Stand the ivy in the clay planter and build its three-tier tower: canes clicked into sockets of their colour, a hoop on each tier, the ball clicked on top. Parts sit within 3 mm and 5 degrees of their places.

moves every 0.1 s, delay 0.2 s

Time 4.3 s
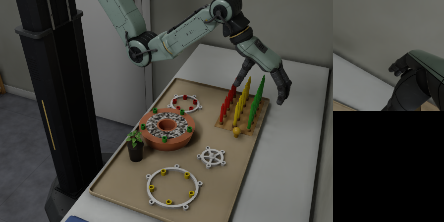C537 R568648470500600500587500451115t519487648i527625649m505626650r484626645e481641519

hold
B496500500
B485500500
B472500500
B461500500
B453500500
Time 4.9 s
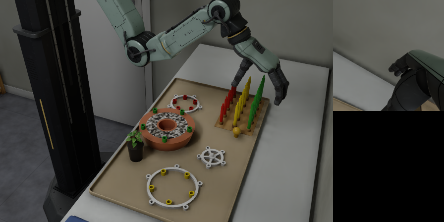C537 R565649472499600500587501451115t519487648i527625649m505626650r484626645e479641520

B451500500
B454500500
B461500500
B472500500
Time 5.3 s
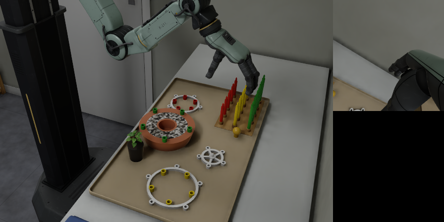C537 R546648483500600500587500451115t519487648i527625649m505626650r484626645e462641530

B486500500
hold
hold
hold
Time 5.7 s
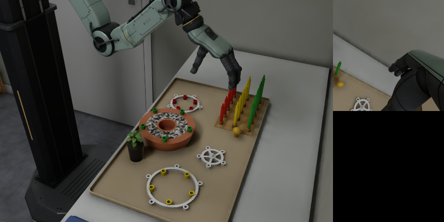C537 R536648488500600500587499451115t519487648i527625649m505626650r484626645e450641536

hold
hold
hold
hold
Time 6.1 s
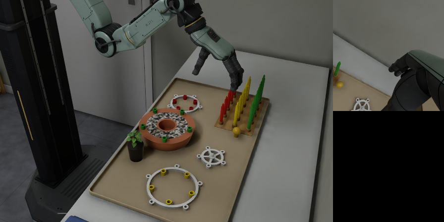C537 R538648487500600500587500451115t519487648i527625649m505626650r484626645e451641536

hold
hold
R497500500
R489506499t500503501i500496501m500496500r500496500
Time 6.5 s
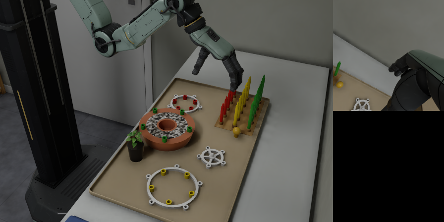C537 R538649487500600500587500451115t519487648i527625649m505626650r484626645e450641536

R479514497t500507501i500493501m500493500r500493500
R468521495500499500500t500510501i500491500m500490500r500490500
R461525495t500510500i500491500m500490500r500490500
R458528495t500510500i500491500m500489500r500490500
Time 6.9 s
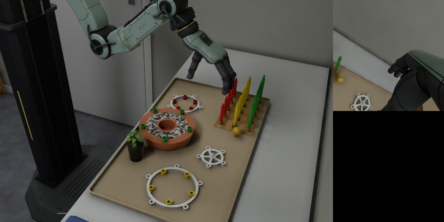C537 R531653486500600500588500452108t520493649i527619650m505620650r484620645e446644537

R458528495500499500500t500504500i500495500m500495500r500495500
R458528494t500504500i500496500m500495500r500495500
R458528494t500506500m500499500
R458528495501499501500t501522500i500489501m500494500r500498500
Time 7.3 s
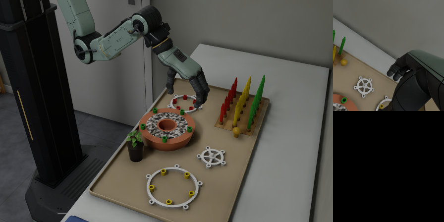C537 R512665484501600500588499453087t520503649i527609650m505609650r484610645e431652542

R458527495t500501500i500499500m500499500
R458528494
R459528494
R460528495500499501500
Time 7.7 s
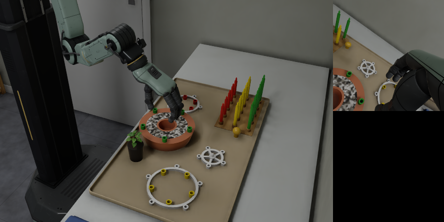C537 R493677481500600500589500454073t520513649i527604651m505606650r484607645e417657550

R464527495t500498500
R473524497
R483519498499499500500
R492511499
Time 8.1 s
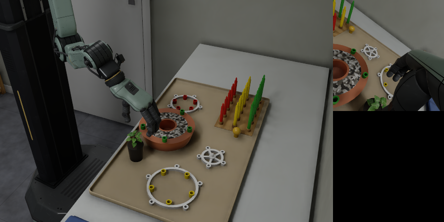C537 R476689479500600500589500455081t519506649i527607650m505607650r484607645e407659558

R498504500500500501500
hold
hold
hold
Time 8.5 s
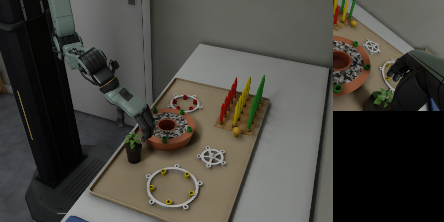C537 R473694479500600500590500456082t519506649i527607650m505607650r484607645e405660561

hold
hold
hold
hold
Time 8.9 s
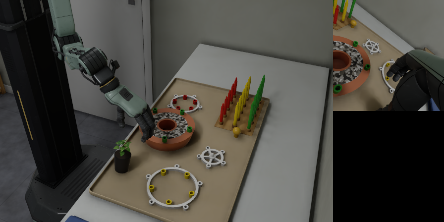C537 R473694479500600500590500455082t519506649i527607650m505607650r484607645e405660561

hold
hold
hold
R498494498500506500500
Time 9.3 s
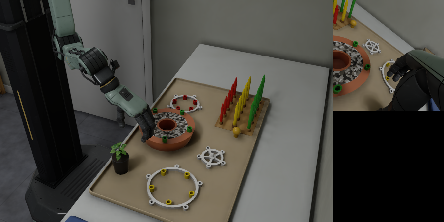C537 R473694479500600500590500455082t519506649i527607650m505607650r484607645e405660561

R496488495500511500500
R493489490500514500500
R489494485500517500500
R486498481500518500500
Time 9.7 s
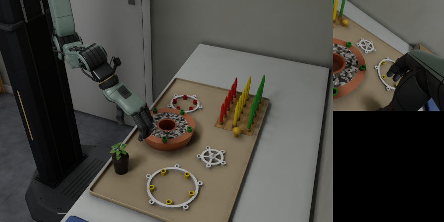C537 R472690477500600500584500446082t519506649i527607650m505607650r484607645e405660561

R484501479500518500500
R485504479499518500500
R486506482499517500500
R490508488500514501500
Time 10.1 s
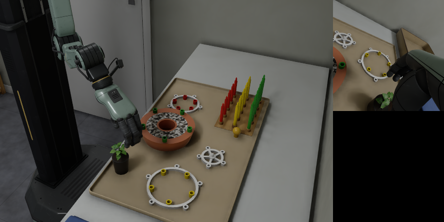C537 R466690468500600501565500424082t519506649i527607650m505607650r484607645e405660560

R495509493500510501500
R499505497499505500500
hold
R500500501
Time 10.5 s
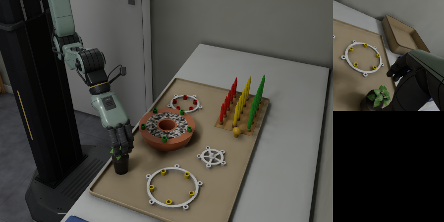C537 R462693463500600501550500413082t519506649i527607650m505607650r484607645e405660560

hold
R500502500
R499510499500500501500
R499520500
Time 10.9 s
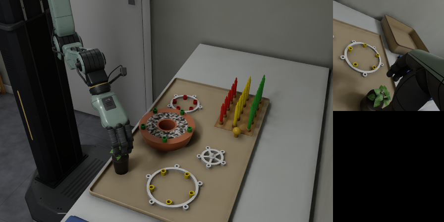C537 R462693463500600500550500413082t519506649i527607650m505607650r484607645e405660561

R500525500
R500526500
R499523500500500500500
R499519501t500501500i500499500m500498500r500498500
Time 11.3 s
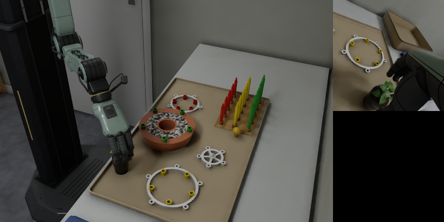C537 R462702463499600500550500413082t519506649i527607650m505607650r484607645e404660562

R500515501t500504500i500496500m500495500r500495500
R500512500i500496500m500495500r500495500
R500506500t500504500i500496500m500496500r500496500
Rt500501500i500499500m500499500
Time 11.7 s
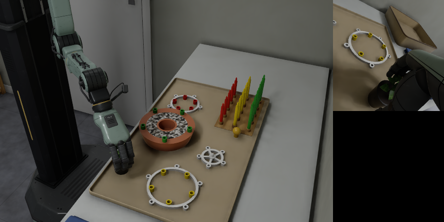C537 R462710463499600500550501413077t519508649i527604650m505603650r484604645e404660563

Rt500504500i500498500m500499500
Rt500501500i500498500m500498500r500498500
R500500500t500504500i500494500m500494500r500495500
Rt500507500i500492500m500492500r500492500
Rt500510500i500490500r500495500
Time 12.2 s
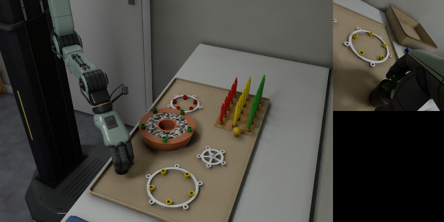C537 R462711463499600500550500413069t520512649i527600650m505600650r484600645e404660563

Rt500509500i500495500m500495500r500495500
Rt500503500i500496500m500495500r500495500
Rt500499500i500499500m499500500r500495500
Rt500503499i500496499m500500499r500495500
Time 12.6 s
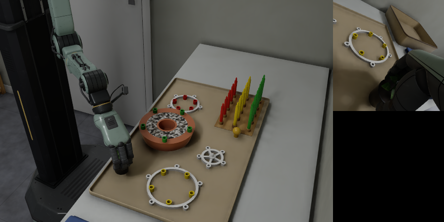C537 R462711463499600500550500413052t520521649i527591650m505592650r484593645e404660563

Rt500508498i500495499m500500499r500496500
Rt501510498i500495499m500498499
R500499500t501508499m500498500
R500494500t501509499i500493499m500496500r500498500
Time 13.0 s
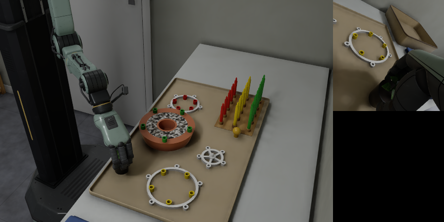C537 R462712463499600500550500413050t519522648i527590650m505591649r484586645e404660563

R500487500
R500478500i500492499
R500471500
R500472500
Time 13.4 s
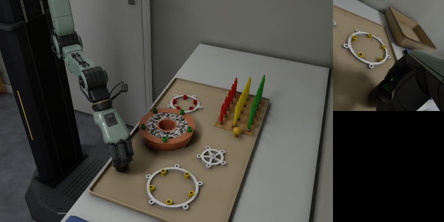C537 R462708463499600500550500413049t520522648i527589650m505590650r484584645e404660563

R500478500
R500488500
hold
hold
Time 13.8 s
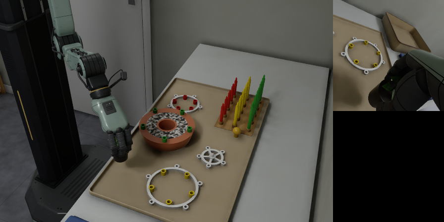C537 R462697463499600500550500413049t520522648i528589650m505590650r484584645e404660562

hold
B496500500
B492500500
B492500500
hold
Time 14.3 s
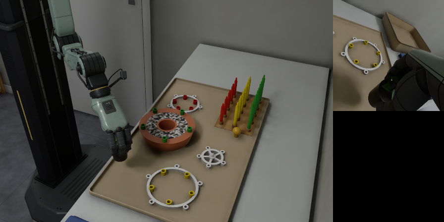C537 R461697464499600500550501413049t520522648i528589650m505590650r484584645e404660562

hold
hold
hold
hold
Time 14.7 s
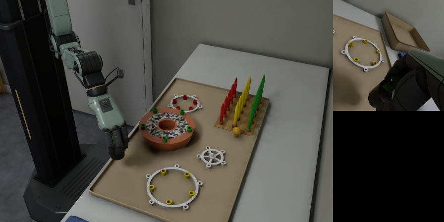C537 R459696465499600500550500413049t520522648i528589650m505590650r484584645e402660563

hold
R500499500
hold
hold
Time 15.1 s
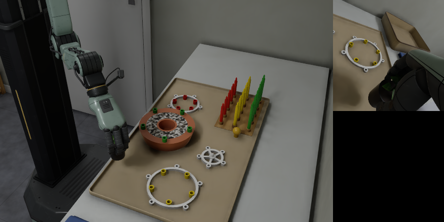C537 R459696465499600500550500413049t520522648i528589650m505590650r484584645e402660563

hold
R506493508500497500500
R515487517499493500500
R524488526499491500500
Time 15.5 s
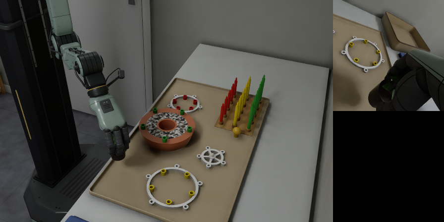C537 R460696465499600500550500413049t520522648i528589650m505590650r484584645e402660562

R530493532500490500500
R532496535500490501500
R532496535500490500500
R532497535500490500500
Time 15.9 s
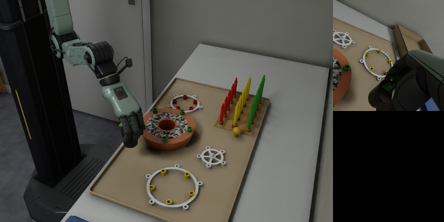C537 R471692477499600498562499421049t520522648i528589650m505590650r484584645e402660565

R532497535500490500500
R533497535500490500500
R533498535500490499500
R531502533500489499500t502509499i499493499m501496498
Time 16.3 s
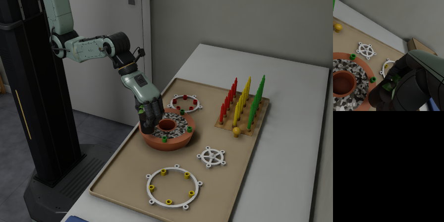C537 R485690493498600497573499432049t520522648i528589650m505590650r484584645e401660567

R528507529500489500500
R520512521500491500500
R511515511501494500500
R504510504501497499500
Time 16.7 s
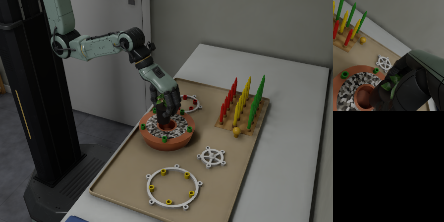C537 R499692507498600496583499444049t521521648i527589650m506590649r484584645e403660567

hold
Rt499510499i500494499m500497500
hold
R500501500
